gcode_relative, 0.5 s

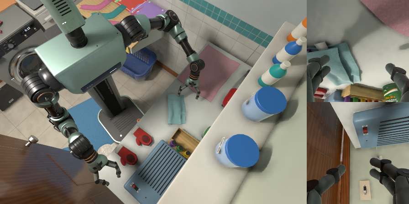R 511 -259 1109, 77 0 -64, 0 100 0, 45, tips 0 -32 145, 12 31 146, -12 30 146. L 399 415 913, 28 -39 -88, 80 60 -1, 106, tips 0 62 145, 12 -61 147, -12 -61 147. Base. Camera 616 -87 2033, -28 24 -93, 65 76 0

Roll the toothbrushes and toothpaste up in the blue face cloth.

T1 G91 G1 X0.0 Y0.0 Z0.0 A0.0 B0.0 C0.0 S45.4
T2 G91 G1 X4.6 Y-13.7 Z17.1 A5.6 B5.4 C17.4 S84.9
T2 M100 (thumb) 0.0 -5.0 0.2
T2 M100 (index) 0.0 7.0 0.2
T2 M100 (middle) 0.0 7.6 0.2
